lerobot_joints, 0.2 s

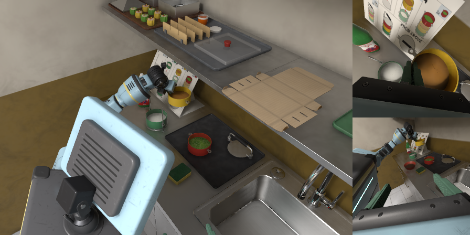R joints 83 36 -21 130 -74 72 -5, 360 -64 319, 2 95 -32, 100 -1 3, 110. L joints 86 81 -31 80 -128 91 40, 472 740 224, 37 49 -79, 81 -59 1, 4. Torso joints 430. Base. Camera 249 -407 1037, 17 74 -65, 98 -22 0
{"right_j1.pos": 82.9, "right_j2.pos": 35.5, "right_j3.pos": -20.9, "right_j4.pos": 129.7, "right_j5.pos": -73.6, "right_j6.pos": 71.9, "right_j7.pos": -4.8, "right_grip.pos": 100, "left_j1.pos": 85.6, "left_j2.pos": 80.9, "left_j3.pos": -31.3, "left_j4.pos": 79.8, "left_j5.pos": -127.6, "left_j6.pos": 91.0, "left_j7.pos": 40.4, "left_grip.pos": 3, "t1.pos": 430.4, "forward.pos": 0.0, "left.pos": 0.0, "turn_left.pos": 0.0}

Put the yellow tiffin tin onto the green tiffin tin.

{"right_j1.pos": 82.9, "right_j2.pos": 35.6, "right_j3.pos": -20.9, "right_j4.pos": 129.8, "right_j5.pos": -73.5, "right_j6.pos": 71.9, "right_j7.pos": -4.8, "right_grip.pos": 100, "left_j1.pos": 77.8, "left_j2.pos": 93.7, "left_j3.pos": -32.5, "left_j4.pos": 83.8, "left_j5.pos": -115.5, "left_j6.pos": 82.5, "left_j7.pos": 41.5, "left_grip.pos": 0, "t1.pos": 430.5, "forward.pos": -0.2, "left.pos": 0.1, "turn_left.pos": 0.0}
